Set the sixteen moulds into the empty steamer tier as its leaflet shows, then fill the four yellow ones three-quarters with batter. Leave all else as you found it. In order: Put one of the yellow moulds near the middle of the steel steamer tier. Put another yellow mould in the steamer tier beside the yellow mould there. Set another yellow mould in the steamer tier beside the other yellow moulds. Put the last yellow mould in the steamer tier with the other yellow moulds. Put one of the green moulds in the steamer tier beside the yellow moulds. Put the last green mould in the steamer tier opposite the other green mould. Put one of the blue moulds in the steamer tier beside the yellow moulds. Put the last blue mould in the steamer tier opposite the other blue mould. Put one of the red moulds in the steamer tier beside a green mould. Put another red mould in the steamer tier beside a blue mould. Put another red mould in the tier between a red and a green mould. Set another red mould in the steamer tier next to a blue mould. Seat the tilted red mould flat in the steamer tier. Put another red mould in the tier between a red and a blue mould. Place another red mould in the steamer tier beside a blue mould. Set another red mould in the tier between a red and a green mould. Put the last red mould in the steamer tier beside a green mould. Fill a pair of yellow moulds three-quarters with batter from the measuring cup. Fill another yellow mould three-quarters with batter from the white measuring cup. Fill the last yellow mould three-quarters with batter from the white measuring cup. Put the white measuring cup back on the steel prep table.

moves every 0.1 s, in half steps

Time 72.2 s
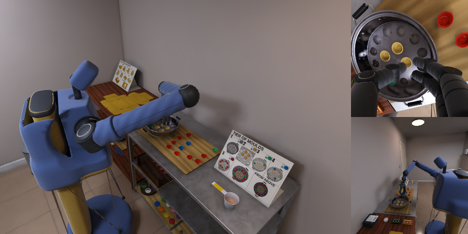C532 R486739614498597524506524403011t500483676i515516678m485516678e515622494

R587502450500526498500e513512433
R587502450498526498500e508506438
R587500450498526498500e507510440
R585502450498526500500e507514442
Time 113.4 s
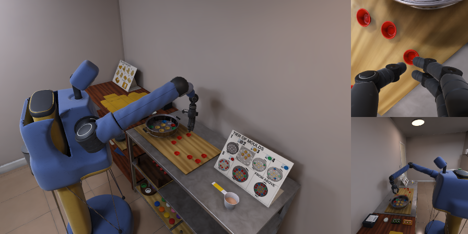C532 R534755614494597476525524594011t500482677i515515678m485516678e503628539

R489542514
R494540509e503532515
R495534505e503528513
R495524503e502522511
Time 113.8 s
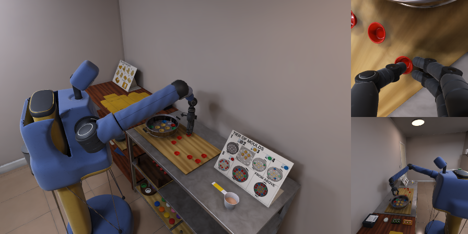C532 R532765617494597476525525594011t500482677i515515678m485516678e504634542

hold
R496502499
Ri500502501m500502501
hold
Rt500505500i500498501m500498501
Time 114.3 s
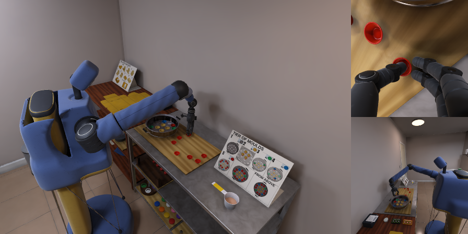C532 R532766617494597477525524594010t500483677i515515677m485515677e504634542

Ri500497501m500497501
Rt500506500i500496501m500496501
Rt500506499i500496500m500496500
R498496500t500505500i500496500m500496500
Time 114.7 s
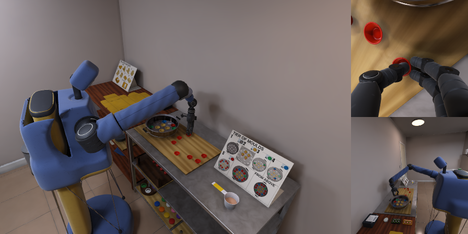C532 R532766617494597477525524594000t500489677i515510678m485510678e504635542

R498472500t500502499i500499500m500499500
R498444500500502500500t500504498i500497499m500497499
R496416501500506500500m500497498
R492402500500510500500t500505498i500496498m500496498e483452494
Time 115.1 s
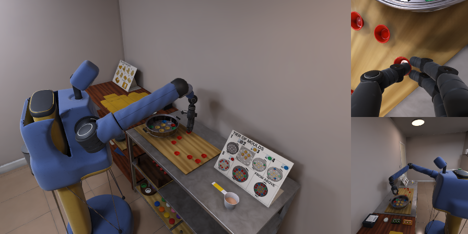C532 R532756617494597477527524593000t500491676i515509678m485509678e503629540

R473400500500514500500e473434494
R451412497500518500500m500497499e471432491
R423442495498522502500i500497499e488458481
R403470492498524502500e502480474
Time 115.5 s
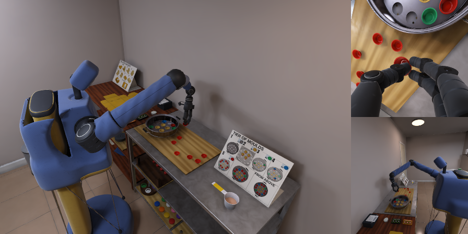C532 R522738616491597478539524589000t500491676i515509677m485509677e498614535

R395492493500524502500e499480477
R391500494500524502500e502486480
R391508494500522502500e514506483
R395524492500520502500e523528487
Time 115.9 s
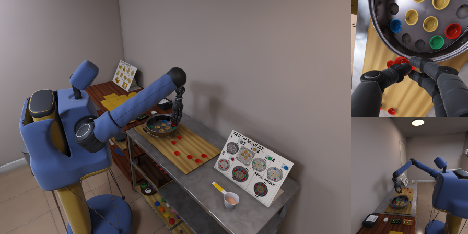C532 R499738615488597480554524581000t500491676i515509678m485509678e499611530

R425550495500514502500e525546498
R455570498500508502500e525556508
R480566499
R492548500e523552505
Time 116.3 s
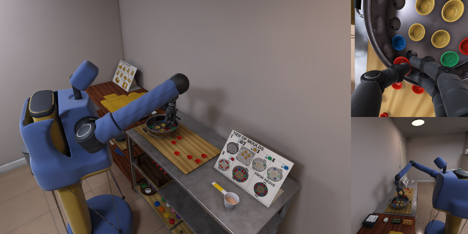C532 R488750614486597480559524577000t500491676i515509678m485509678e503620530

R496526501
hold
hold
hold
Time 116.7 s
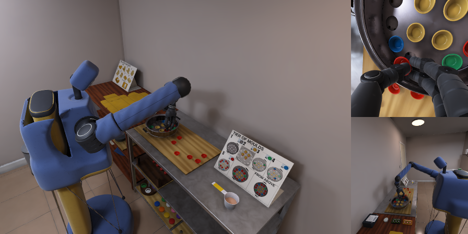C532 R488754614485597481559524577000t500491676i515509678m485509678e506624530

R498512502
R495526503
R495530503
R496528501
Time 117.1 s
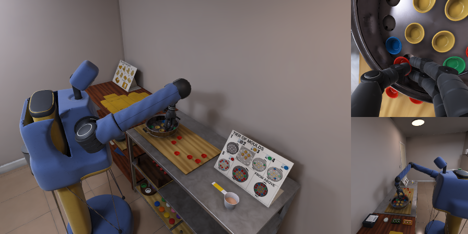C532 R488759615485597480559524577000t500491676i515509678m485509678e506628532

R496522501
R496516501
R498508502
hold
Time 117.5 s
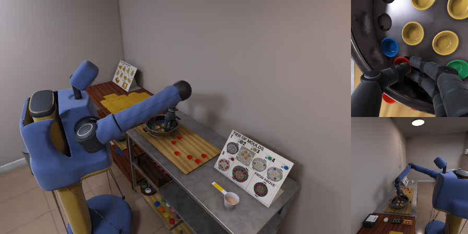C532 R488763615485597480559524577000t500491676i515509678m485509678e507631533

hold
R498498500
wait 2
Rt500502499i500498499m500498499
Rt500501500i500499500m500499500
Rt500498500i500502500m500502500
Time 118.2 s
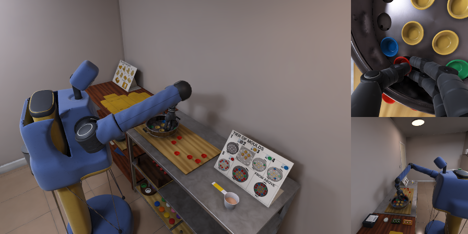C532 R488763615485597481559524577000t500490677i515509678m485509678e507631532

Rt500497500i500503500m500503500
Rt500496500i500504500m500504500
Rt500494500i500505500m500505500
hold
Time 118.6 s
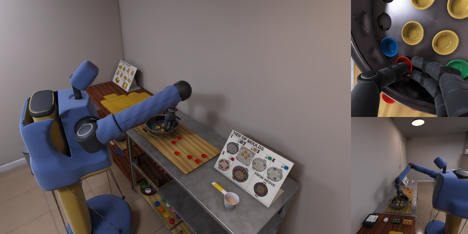C532 R488763615485597481559524577006t500485676i515514678m485514678e507631532

hold
hold
Rt500499500i500501500
R498486502
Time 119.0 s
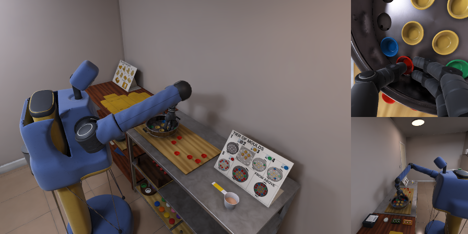C532 R488763615485597481559524577010t500483676i515516678m485515678e507631532

R498462502
R498436500e488460489
R498416500e482446488
R512408494500496500500e481444483
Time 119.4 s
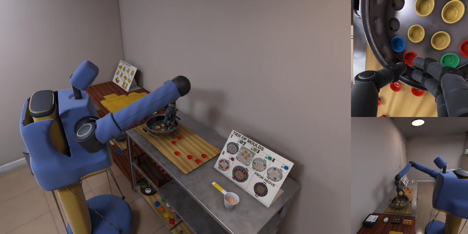C532 R488748614486597481559524577011t500483676i515516678m485515678e505622530

R534416487500494500500e484448480
R561438477500492500500e489460477
R581468469498490500500e497478479
R590496465498490502500e504496484
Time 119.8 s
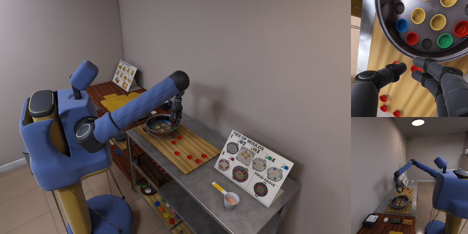C532 R503737608487597480553524581011t500483676i515516678m485515678e503613524

R590516467500490500500e509508490
R570538473500492498500
R545560482498494498500
R523566491498496498500
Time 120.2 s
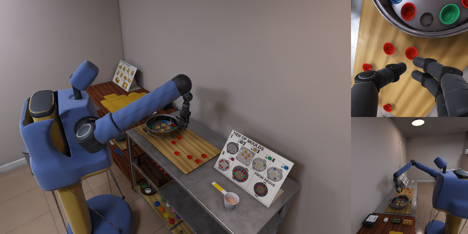C532 R517748603487597479549525584011t500483676i515516678m485515678e506617522

R505556497
R498534500e508524508
Re503510507
R496500501
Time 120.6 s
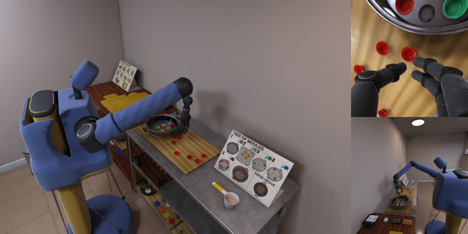C532 R517754603488597479549524584011t500483676i515516678m485515678e508622523

hold
hold
R488512506
R479528512
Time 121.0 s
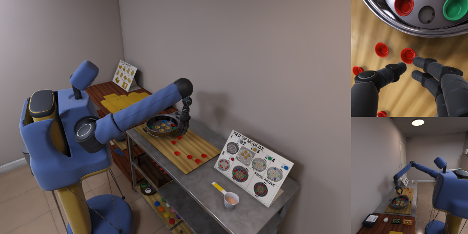C532 R516756604488597479549524584011t500483676i515516678m485515678e508623523

R481540512
R488542509e506532520
R492536506e505526515
R495526503e504520509
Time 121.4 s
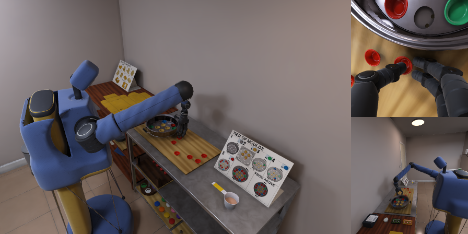C532 R514765605488597479549524584011t500483676i515516678m485515678e509628527

R496514501
R498502500
Ri500501501m500502501
Ri500502501
Rt500504500i500498501m500498501
Rt500505500i500497501m500497501
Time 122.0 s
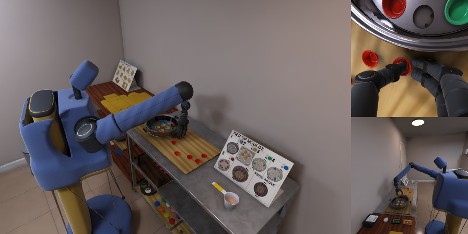C532 R514766606488597479549524584009t500483676i515514677m485514677e509629527

Rm500497501
Rt500505500i500496500m500496500
Rt500505500i500496500m500496500
Rm500496500
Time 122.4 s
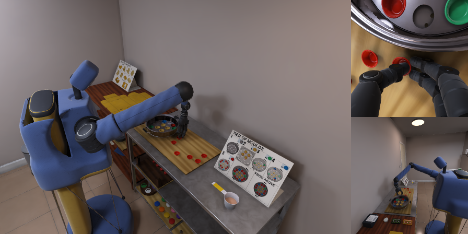C532 R514766605488597479549524584000t500489677i515509677m485509678e509630527

Rt500501499i500501500m500501500
Rt500504498i500499499m500499499
R496496499i500498499m500498499
R496472499i500497499m500497499
R498444502
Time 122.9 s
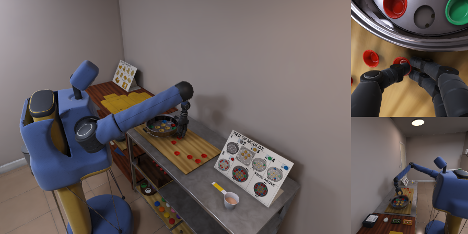C532 R514764605488597479549524584000t500491676i515509677m485509677e509628526

R498418502
R493406505500498500500e479448495
R482404514500492500500e467440509
R471414526500484502500e459444526
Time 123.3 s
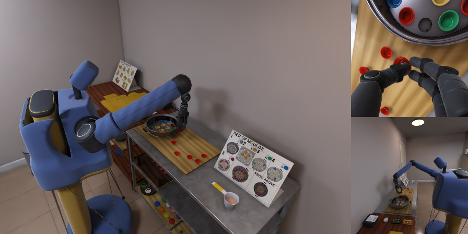C532 R513746606489597479546523585000t500491676i515509677m485509677e504616524

R458440540498474502500e457460546
R450468550498466500500e458476560
R445496553498464500500e460492567
R445514551500466500500e464502566
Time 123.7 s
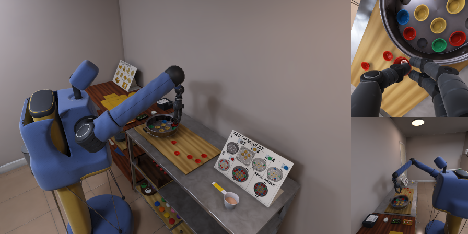C532 R503738616494597477525524594000t500491676i515509677m485509677e495609536

R454540541500474500500
R467560529500484500500
R482562514
R493548505
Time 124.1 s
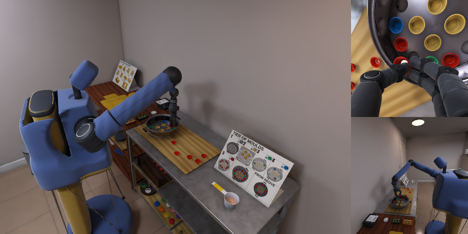C532 R496749623497597475513525596000t500491676i515509677m485509677e493615545

R498524500
R498504500
hold
hold
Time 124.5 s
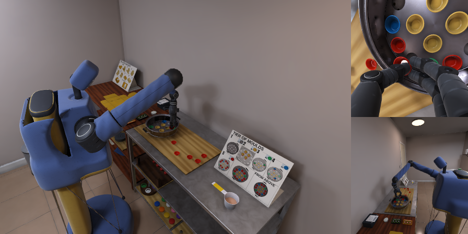C532 R496752623497597476513525596000t500491676i515509677m485509677e494618545

R497512503
R497526503e502518511
R499530504
R500526502
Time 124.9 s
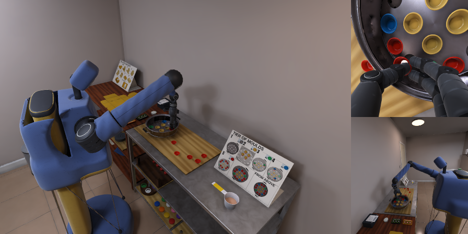C532 R496757624497597476513525596000t500491676i515509677m485509677e494620547

R498522502
R498516502
R496508501
hold
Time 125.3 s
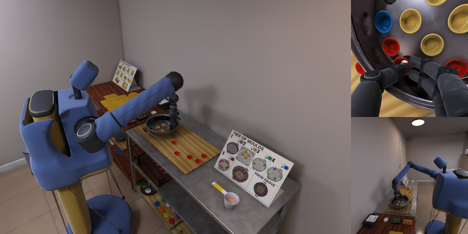C532 R496761624497597476513525596000t500491676i515509677m485509677e495623548

hold
hold
Rt500502499i500499499m500498499
Rt500499500i500499500m500499500
Rt500498500i500502500m500502500
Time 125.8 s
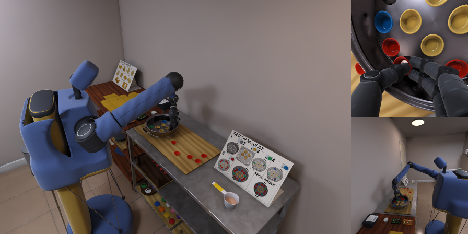C532 R496761624497597476513524596000t500490676i515509677m485509677e495623548

Rt500497500i500503500m500503500
R498498500t500496500i500505500m500505500
Rt500495500i500505500m500505500
Rt500496500
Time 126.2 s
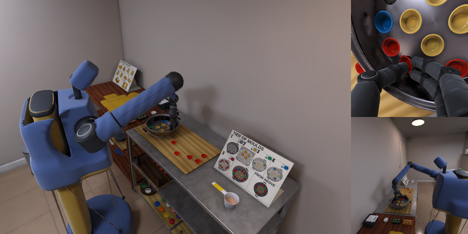C532 R496761624497597476513524596005t500485676i515513677m485513677e496623548

Ri500502501
R498486502m500502501
R498464502t500499500i500501501
R498438500e488464491
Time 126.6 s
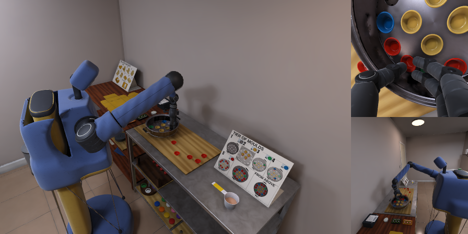C532 R496758624497597476513524596010t500483676i515516678m485516678e495621547

R498420498e480450487
R502416484
R507422459
R513444433
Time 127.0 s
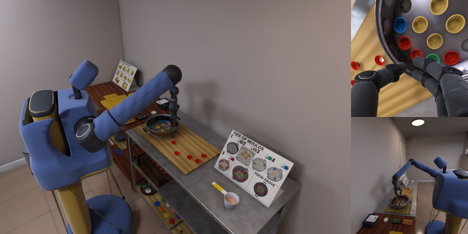C532 R497741619497597476513524596011t500483676i515516678m485516678e493609540

R518474414e525474426
R519496406e528484422
R520504404e530492421
R519504406e528496422
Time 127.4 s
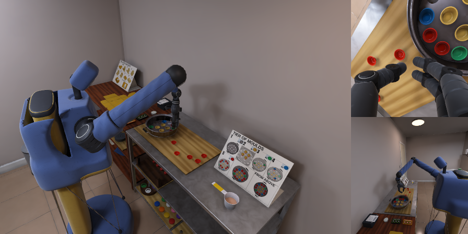C532 R501739599497597476513524596011t500483676i515516678m485516678e499605521

R521504408e526496422
R519506406e524498421
R519508406e522498421
R519512406e520502420
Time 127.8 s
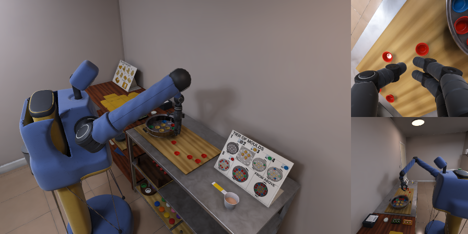C532 R506741579497597476513524596011t500483676i515516678m485516678e504603503

R519520408e519508424
R517530418e519516437
R514540431e521524452
R509542453e521528472
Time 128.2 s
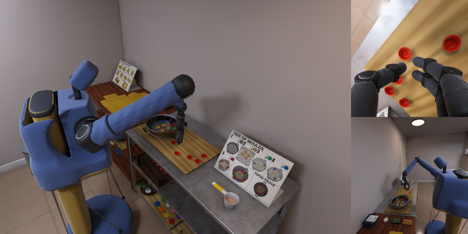C532 R510748560497597476513524596011t500483676i515516678m485516678e508606488

R503538478e517526489
R498530491
hold
hold
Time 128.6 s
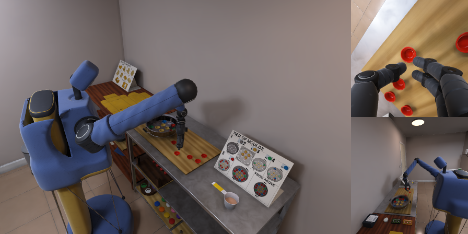C532 R511754557497597476513525596011t500483676i515516678m485516678e510610487

hold
hold
R487514503e517530496
R477530503e530556493
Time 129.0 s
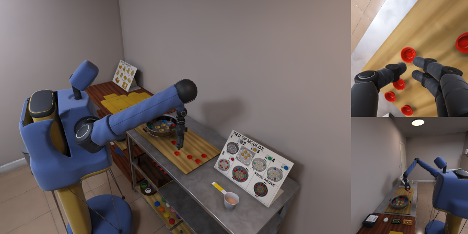C532 R510755557497597476513524596011t500483676i515516678m485516678e511612486

R479540503
R487542503
R491534504
R495526503
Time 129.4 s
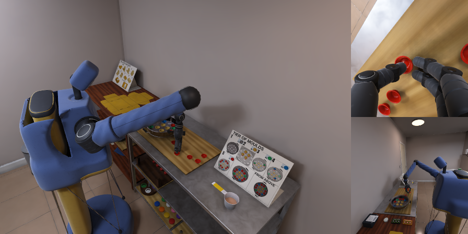C532 R507765557497597475513525596011t500483676i515516678m485516678e515621488

R498512502
R498502500
hold
hold
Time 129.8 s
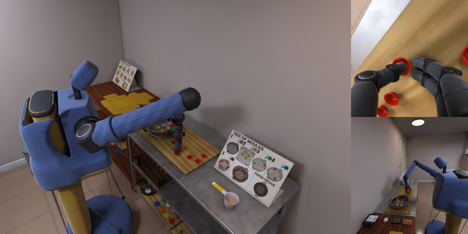C532 R507766558497597476513524596010t500483676i515515678m485515678e516622488

Rt500505500i500496500m500496500
hold
Ri500496500m500496500
Rt500505500i500496500m500496500
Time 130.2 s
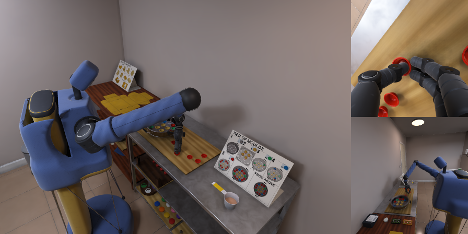C532 R507766558497597476513524596001t500487676i515510677m485510677e516622488

hold
Rt500501500i500501501m500501501
R498484502t500502499i500499500m500499500
R498460502t500504498i500498499m500498499
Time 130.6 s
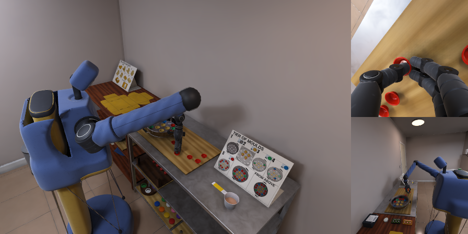C532 R507764558497597476513524596000t500489676i515510678m485510678e516621488

R495434503500498500500e483460486
R492418506500494500500i500496499m500497499e476448486
R481416520500490500500t500504499i500497499m500497499e473448502
R464426541500488500500e473456527
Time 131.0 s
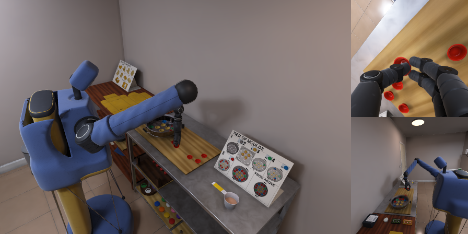C532 R504748561498597477508523597000t500490676i515509678m485509678e510611486

R449440560498484500500e474464551
R441458571498482500500t500504498i500497499m500497499e476474570
R436476576500482502500e476484577
R436486576500482502500
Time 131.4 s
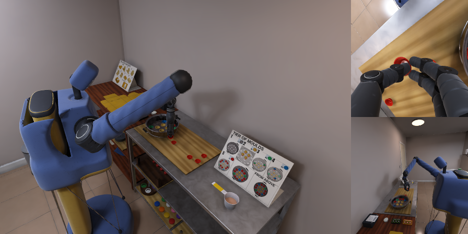C532 R492740576501597476495524597000t500491676i515509678m485509678e504603500

R434490575500480500500
R433492577500480500500e473496584
R431494579500480500500e468496585
R433494579502480500500e467498583
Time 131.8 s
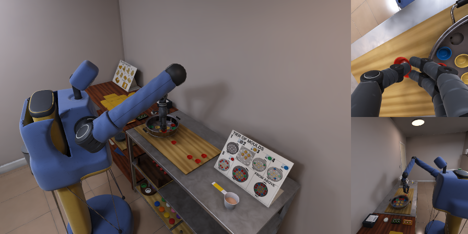C532 R478739593505597476480525595000t500491676i515509678m485509678e498602519

R433494579502480500500e466500578
R433494577500482500500e462502577
R436502576500484500500e462508577
R438516572502484500500e464516578
